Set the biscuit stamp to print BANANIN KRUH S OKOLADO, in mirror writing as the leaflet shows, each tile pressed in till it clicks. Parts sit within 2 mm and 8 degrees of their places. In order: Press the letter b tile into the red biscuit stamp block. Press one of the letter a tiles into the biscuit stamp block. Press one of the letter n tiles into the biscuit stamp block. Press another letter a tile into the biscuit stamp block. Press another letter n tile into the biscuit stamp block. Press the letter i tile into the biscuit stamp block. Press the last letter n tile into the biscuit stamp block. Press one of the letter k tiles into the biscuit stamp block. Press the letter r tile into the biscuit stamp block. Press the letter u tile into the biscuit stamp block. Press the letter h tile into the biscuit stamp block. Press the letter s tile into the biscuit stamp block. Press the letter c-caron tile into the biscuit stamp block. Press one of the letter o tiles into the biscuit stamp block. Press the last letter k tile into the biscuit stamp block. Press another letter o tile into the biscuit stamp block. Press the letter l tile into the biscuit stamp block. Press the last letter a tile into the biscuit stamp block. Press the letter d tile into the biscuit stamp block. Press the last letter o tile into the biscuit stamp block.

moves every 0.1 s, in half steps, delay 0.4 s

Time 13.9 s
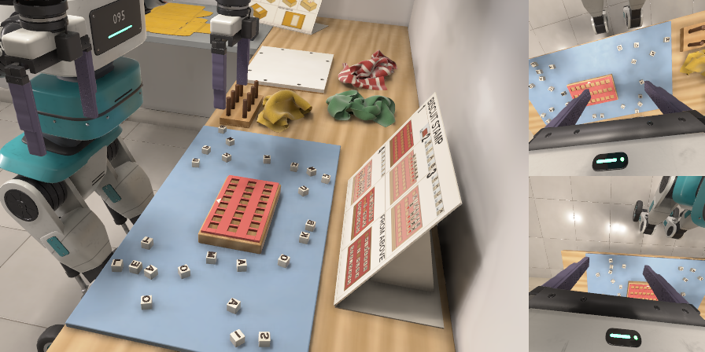C533 R423597425500600500529500596128e351546413 L487607494500600500529500596128e483552568

hold
B505500505
B518500516
B532501528
R508502499 B538501533
L504502501 B532501528
B517500516
R492498501
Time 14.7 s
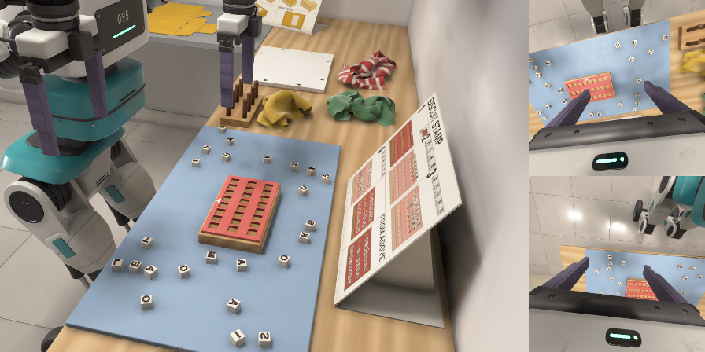C533 R435597425501600500524500597128e364546409 L495606497500600500524500597128e489552571

hold
hold
hold
hold
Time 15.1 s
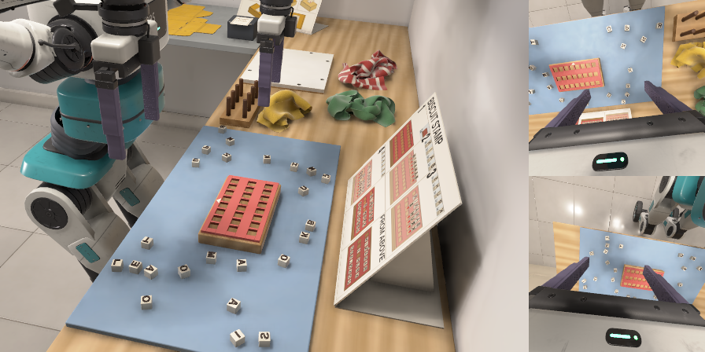C533 R451597426500600500519500598128e380546406 L507607501500600500519500598128e496552574

L499500499
hold
hold
L505502510500492500460
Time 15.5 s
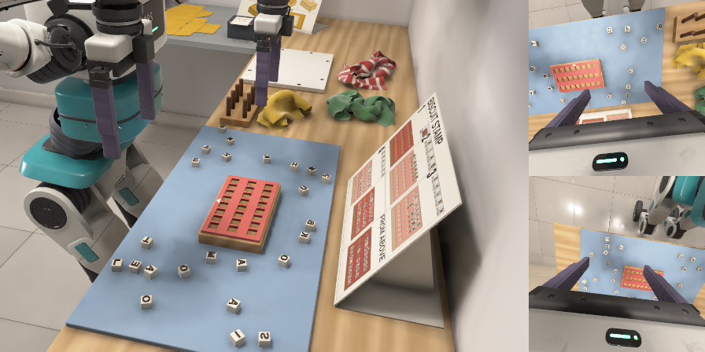C533 R450597426500600500519500598128e379546406 L506607501500600500519500598128e495552574

L510504522500482500460
L518508543500466500460
L528510562500450500500
L537512581500436500500
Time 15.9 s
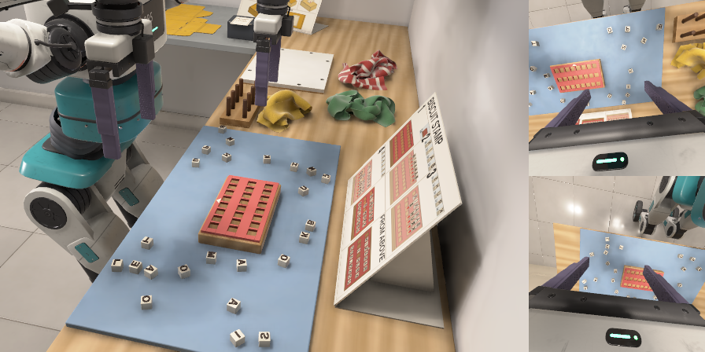C533 R450597426500600500519500598128e379546406 L507607501500600500517500599128e495552575

L542514594500426500460
L544516598501422501460
L544516598501422501460
L544516598500422500460e488502580
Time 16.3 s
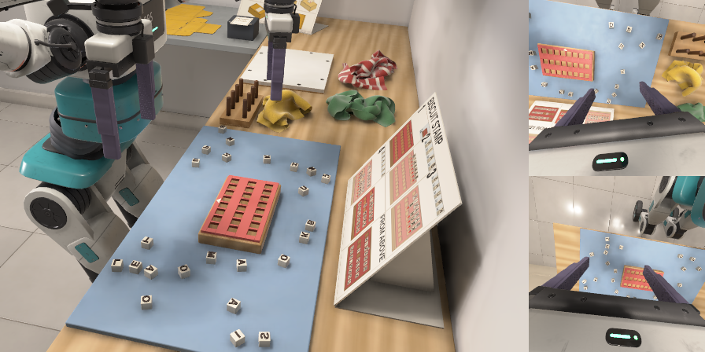C533 R450597426500600500519500598128e379546406 L513609515501600500480500598088e497552588

L544516598500420500460e483502576
L544516598501420501464e481506569
L544516595500424500500e481508561
L539514583500432500500
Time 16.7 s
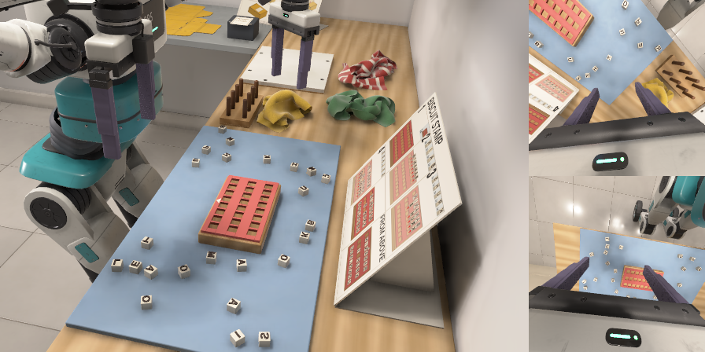C533 R450597426500600500519500598128e379546406 L522613537500600500427500569064e496554607

L530512569501444501500
L521508548503462500500
L513504528501478499500
L506502511501490499500
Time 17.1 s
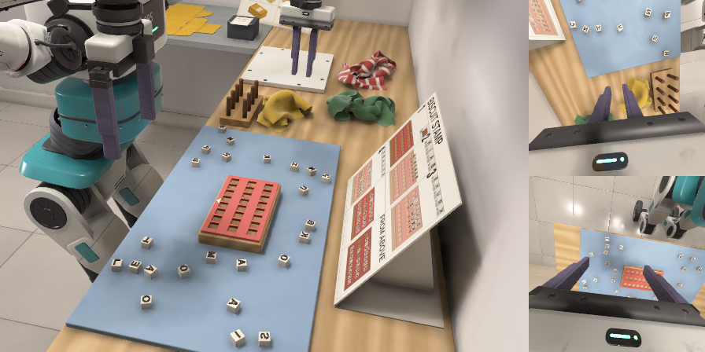C533 R450597426500600500519500598128e379546406 L532616557500600499401500517028e491556621

L502500504
L500500500500500500500
hold
hold
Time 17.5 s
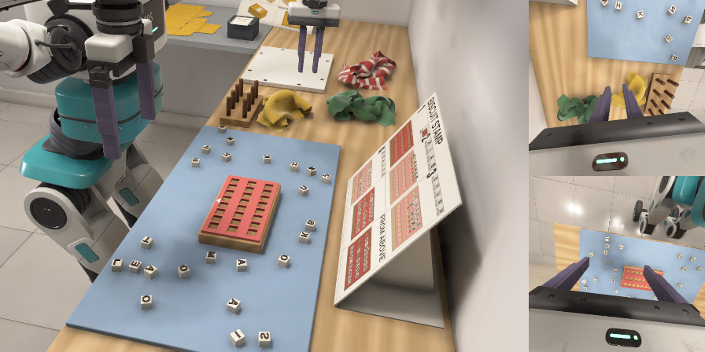C533 R450597426500600500519500598128e379546406 L535617565500600500400500496028e490556625

R501500499501502499500 L500500500
R504502496504508498500
R511506491508514497500
R518510486511522494500e500532484
R523514483515528492500e503546479
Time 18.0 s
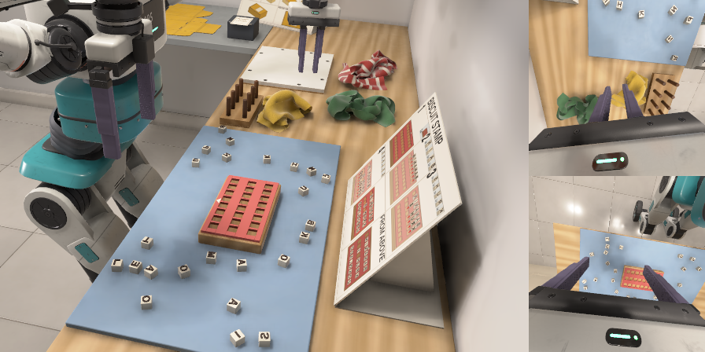C533 R450597426501600500520500598128e379546406 L535617565500600500400500496028e490557625

R529520483519534493500e506554476
R536526481524540494500e511560475
R543534482527544497500e520570475
R550542486528546501500e530574476
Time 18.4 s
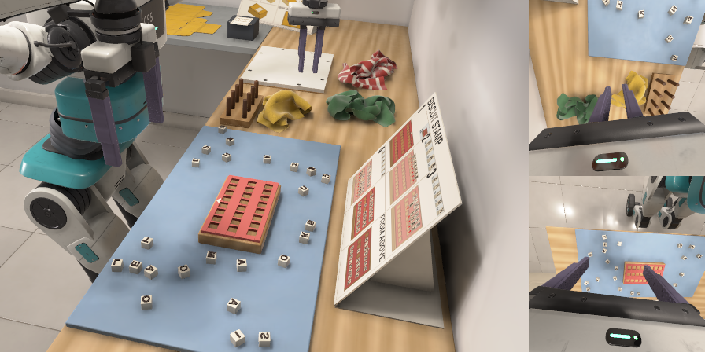C533 R453599423505599509535490593128e379553403 L535617565500600500400500496028e490556625

R559548494530546505500e541574478
R568552502530546508500e555572480
R576558511529544515500e566576486
R581560524525542520500e580570491
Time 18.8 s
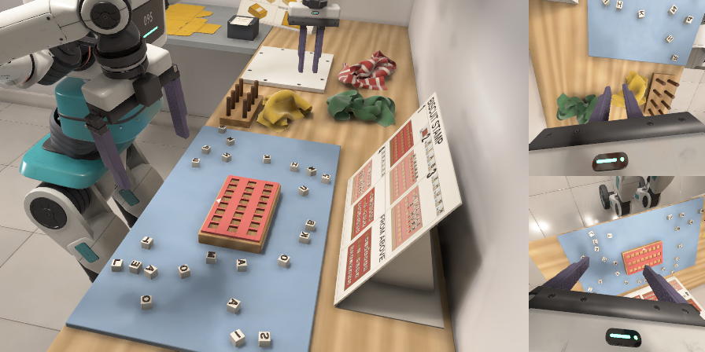C533 R463606419513596526563471572128e384568397 L535617565500600500400500496028e490556625

R586562536521540524500e586550499
R591556546516536527500e598540507
R591552554509534529500e604528515
R589550560500532530500e605516524
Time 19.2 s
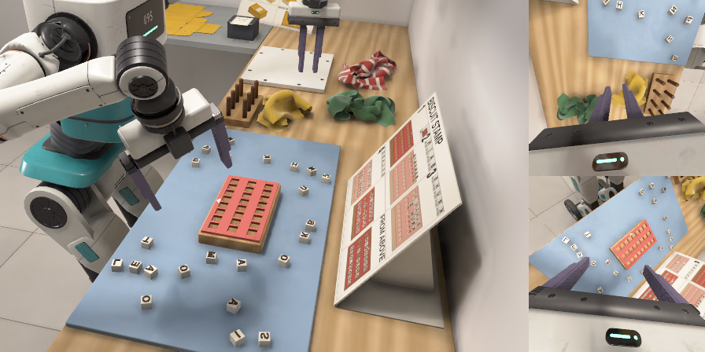C533 R479619422514589543586467539128e399585394 L535617565500600500400500496028e490556625

R583542560492530527500e602500529
R577534558486528525500e601490536
R574526552481528521500e595478541
R568518544474528517500e582468543
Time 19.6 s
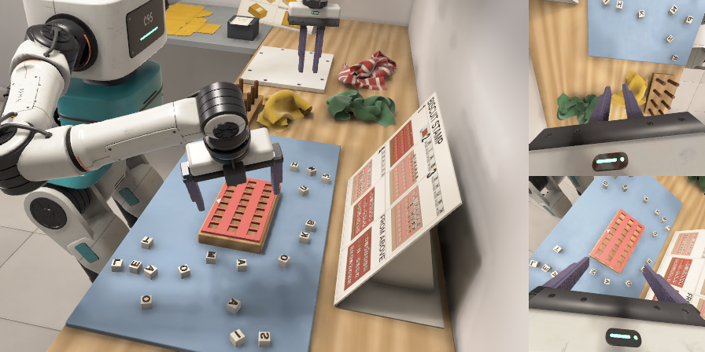C533 R499631434506588547598487512128e423592398 L535617565500600500400500496028e490556625

R560508535471526512500e575460545
R555502525471524509500e565460547
R550496515470524503500e554462542
R543492509473522500500e542464540
